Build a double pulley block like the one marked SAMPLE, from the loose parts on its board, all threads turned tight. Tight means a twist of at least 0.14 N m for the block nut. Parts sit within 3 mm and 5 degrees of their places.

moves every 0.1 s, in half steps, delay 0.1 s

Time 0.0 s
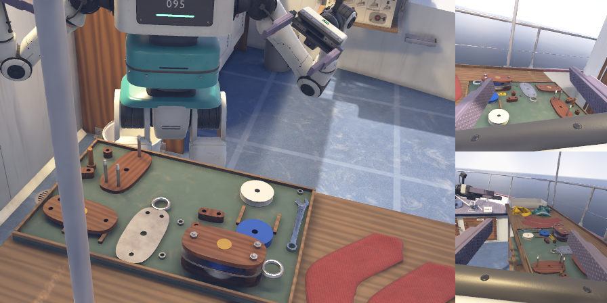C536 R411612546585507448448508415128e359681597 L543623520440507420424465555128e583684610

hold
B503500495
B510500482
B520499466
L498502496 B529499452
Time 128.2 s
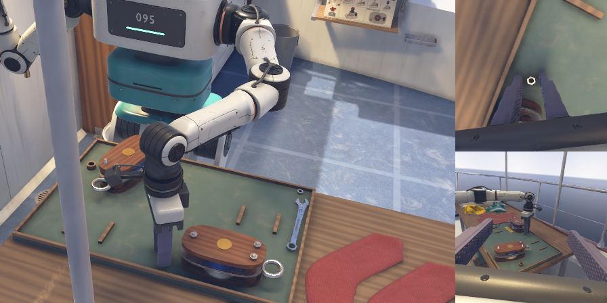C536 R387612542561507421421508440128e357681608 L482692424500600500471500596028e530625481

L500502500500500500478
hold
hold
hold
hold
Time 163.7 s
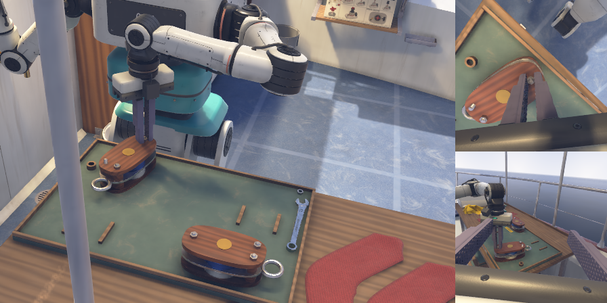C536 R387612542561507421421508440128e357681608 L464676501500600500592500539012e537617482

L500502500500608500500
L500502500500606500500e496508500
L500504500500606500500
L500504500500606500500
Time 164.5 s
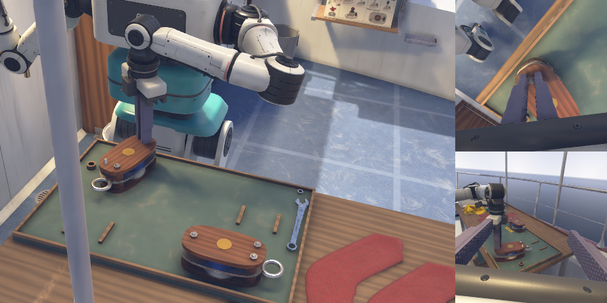C536 R387612543561507421421508440128e357681608 L464676501500600500548500412012e536622482

L500510500500530500500e498500501
L500510500500530500500
L500510500500530500500
L500510500500532500500
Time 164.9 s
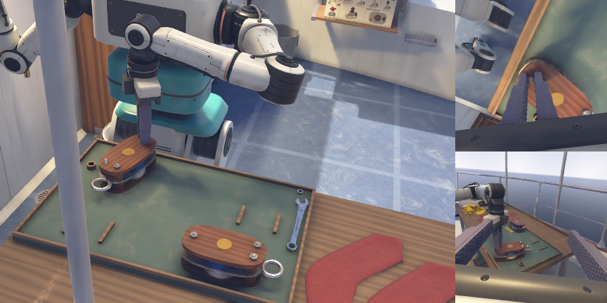C536 R387612543561507421421508440128e357681608 L464676501500600500528500404012e536622482

L500510500500532500500
L500510500500524500500
hold
L500508500500506500500
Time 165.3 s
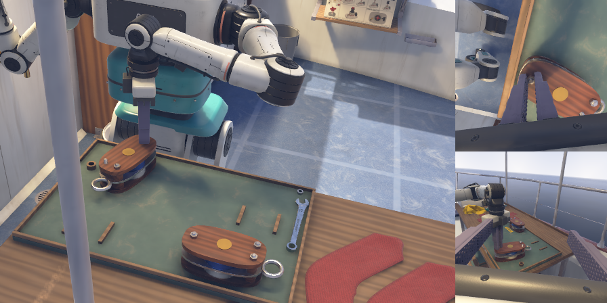C536 R387612543561507421421508440128e356681608 L464676501500600500513500401012e536622482

hold
hold
L500504500
L500500500499502498510
L500500500499502498507
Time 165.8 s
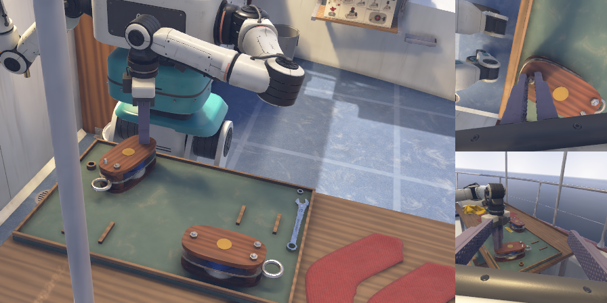C536 R387612542561507421421508440128e356681608 L464676501500600500512500401012e536622482

hold
hold
hold
L500498500500500500500
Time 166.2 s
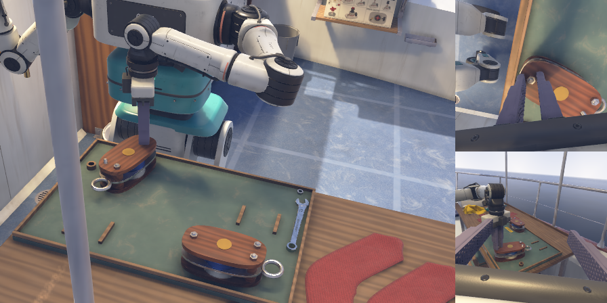C536 R387612542561507421421508440128e356681608 L464676501500600500511500401019e536622482

L500498500500492500500
L500498500500454500500
L500498500500412500500
L500496500500396500500
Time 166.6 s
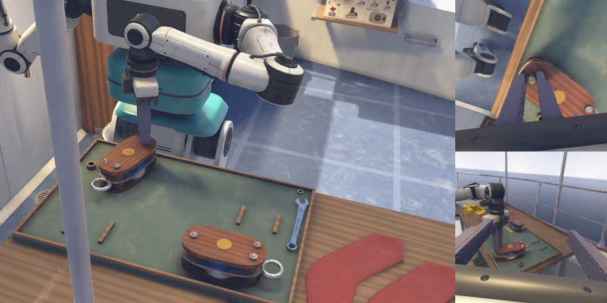C536 R387612542561507421421508440128e356681608 L464676501500600500545500411019e536621482

L500496500500392500500e507480501
L500498500500392500500
L500496500500392500500
L500496500500392500500
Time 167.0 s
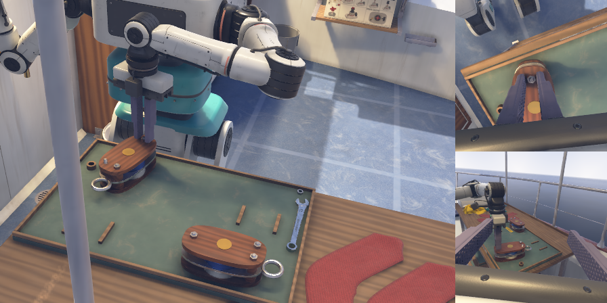C536 R387612542561507421421508440128e356681608 L464675501500600500596500472019e536618482

L500496500498392501500
L500496500498392501500
L500496500501392502500
L500496500501392502500e508482503
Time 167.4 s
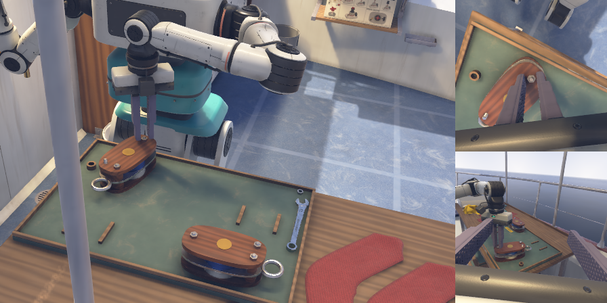C536 R387612542561507421421508440128e356681608 L464674501500600500585500552019e537615483

L502496499500392500500
L500496500500392500500
L502496499500398500505
L516488496500432500500
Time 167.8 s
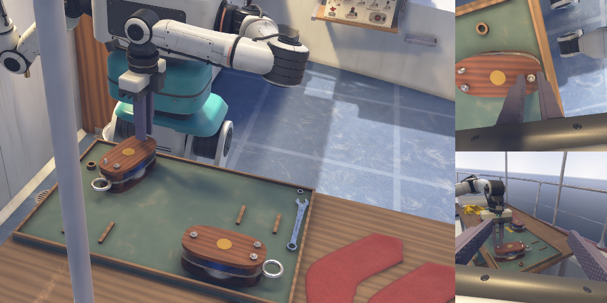C536 R387612542561507421421508440128e356681608 L465673501500600500521500598019e537611483

L534484492500464500500
L555488487500472500500
L575494481500468500500
L585500479500464500500e592504532
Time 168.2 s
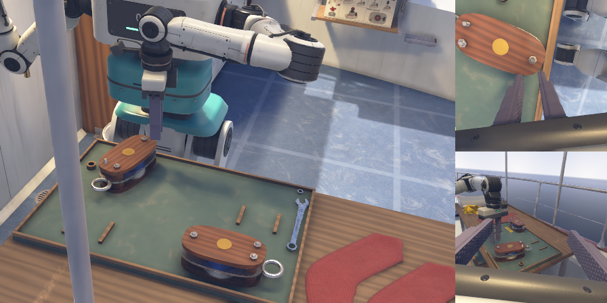C536 R387612542561507421421508440128e356681608 L476671498500600500493500600024e550611487

L585504479500464500500e591506540
L585506479500464500500e584512545
L585506479499462498500e584516549
L586506478499462498500e573514554
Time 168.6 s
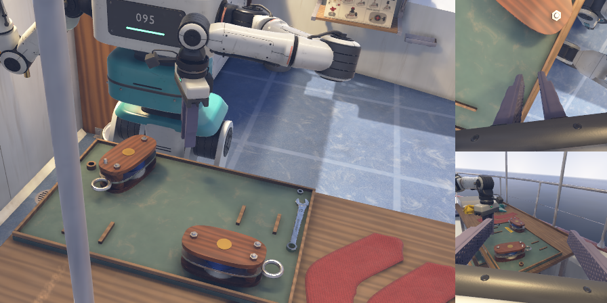C536 R387612542561507421421508440128e357681608 L495672494499600500465500594024e570613497

L584506477501464497500
L584508477502464499500
L585510479500464500500
L585508479499464498500
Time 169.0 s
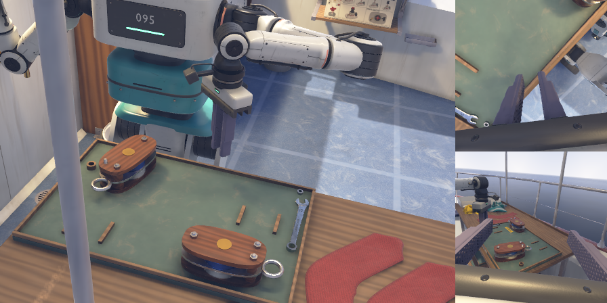C536 R387612542561507421421508440128e357681608 L514674489499600500440499580024e585618512

L585508479499464498500
L585508479499462498500
L585508479499462498500
L584510477499464498500
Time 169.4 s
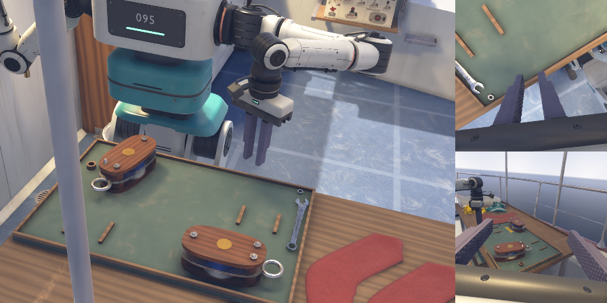C536 R387612542561507421421508440128e357681608 L533675484499600500420500560024e594622526

L584510477499464498500
L583510480500464500500
L576510480500466500500
L561508485499474498500
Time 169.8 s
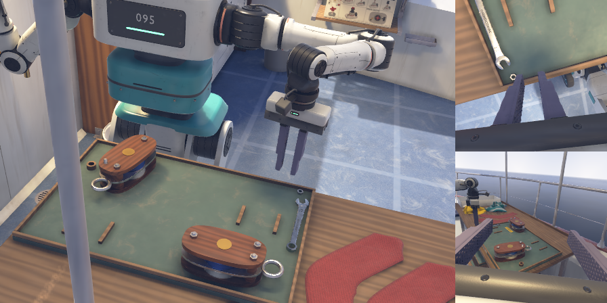C536 R387612542561507421421508440128e357681608 L551678480499600500406499535024e599625537

L543504488499482498500
L521502493499490498500
hold
L500500500
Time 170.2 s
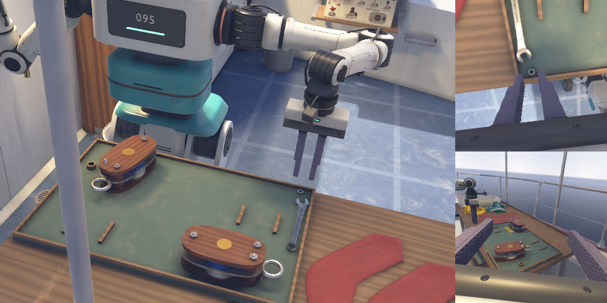C536 R387612542561507421421508440128e357681608 L557678478500600500404500527024e599625539

hold
L500504500
L500520500
L498538501
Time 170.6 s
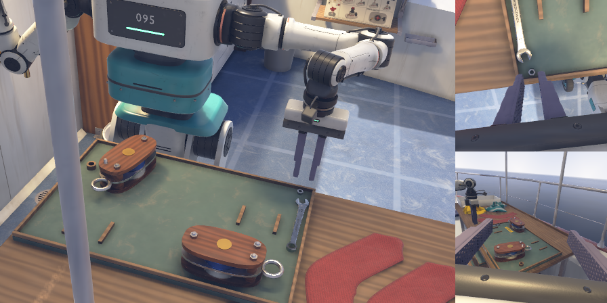C536 R387612542561507421421508440128e357681608 L557680478500600500404500527024e599625539

L498548501
L500550500
L500540500
L500526500
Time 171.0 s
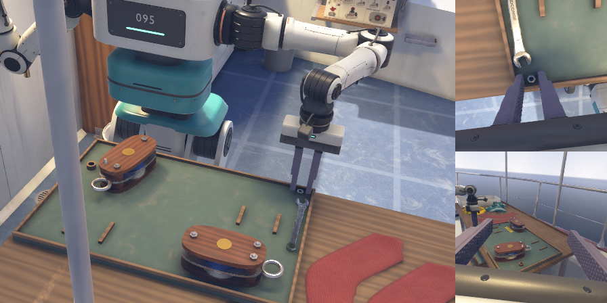C536 R387612542561507421421508440128e357681608 L557690478500600500404500527024e600625540

L500514500
hold
hold
L500502500500498500482
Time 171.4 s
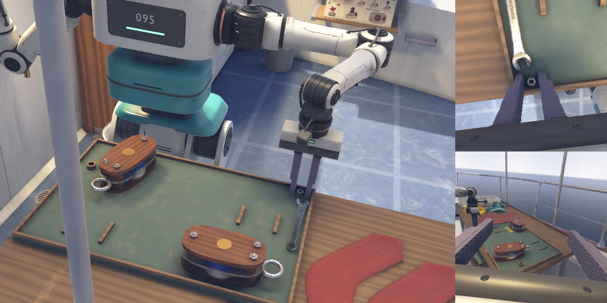C536 R387612542561507421421508440128e357681608 L557692478500600500404500527024e600625540

hold
L500502500500500500500
hold
hold
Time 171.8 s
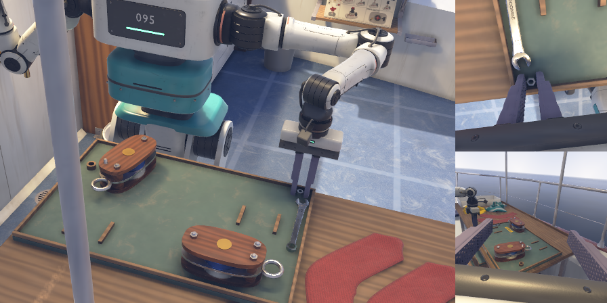C536 R387612542561507421421508440128e357681608 L557692478500600500404500527013e600625540

hold
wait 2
L499482498
L493464499500498500500
L463460500500494500500
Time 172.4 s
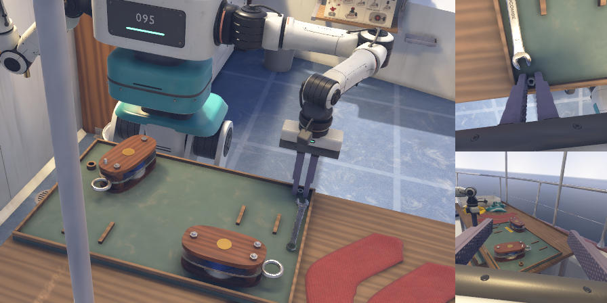C536 R387612542561507421421508440128e357681608 L557689478500600500404500526013e599625540

L432466499500490500500
L412472498502486499500
L406476499500484500500e471486427
Re506498499 L402478499500484500500e464480426
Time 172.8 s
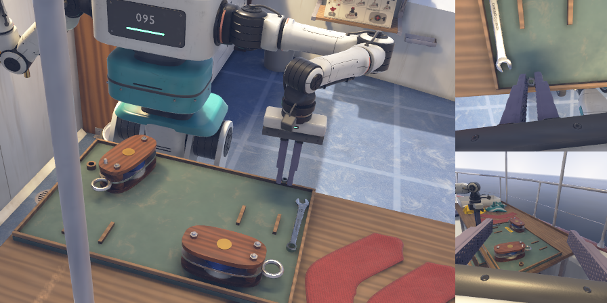C536 R387612542561507421421508440128e357680608 L541682478501600500402501518013e595623527

L400480499501484502500e457478425
L400482499501484502500
L402482499501484502500
L402482499499484503500
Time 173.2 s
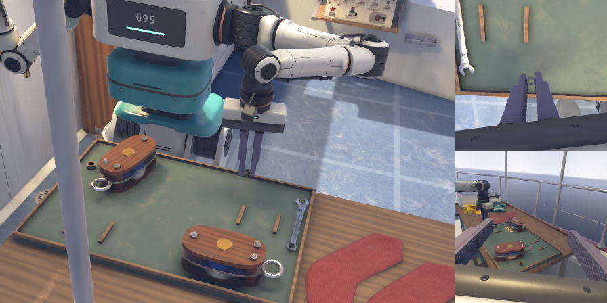C536 R387612542561507421421508440128e357681608 L519678478501600500400501506013e584619509

L400484499498484501500
L400484499500484500500e422476435
L400484499501484502500e422476444
L402484499499484503500e419478452
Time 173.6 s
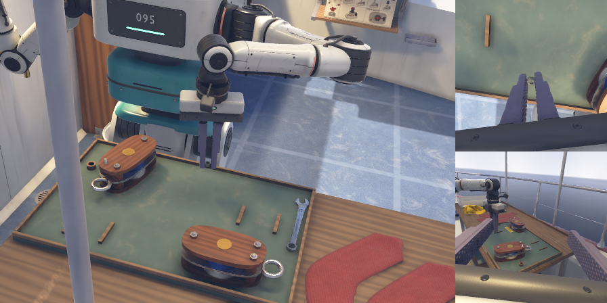C536 R387612542561507421421508440128e357681608 L497674477501600500400501493013e566614495

L402484499498484501500e415476458
L400484499500484500500
L400484499501484502500
L400486499499484503500
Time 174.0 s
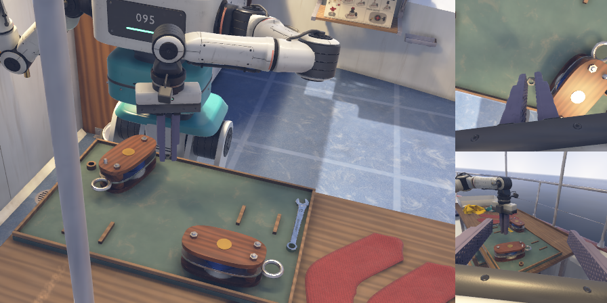C536 R387612542561507421421508440128e357681608 L474670477501600501402501481013e545609486

L402486499499484503500
L410486497498486501500
L420488497498488501500
L439492500499492503500
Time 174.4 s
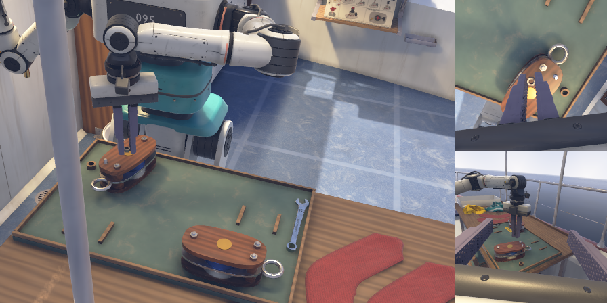C536 R387612542561507421421508440128e356681608 L453667477501600500405501469013e525606483

L459496500499494503500
L480498500
hold
hold
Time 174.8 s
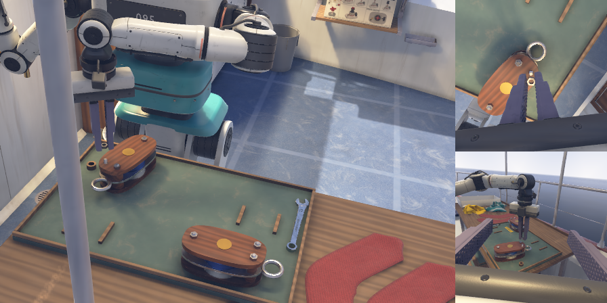C536 R387612542561507421421508440128e357681608 L446666477500600500406500466013e521606484

hold
L502512499
L502526499
L502530499
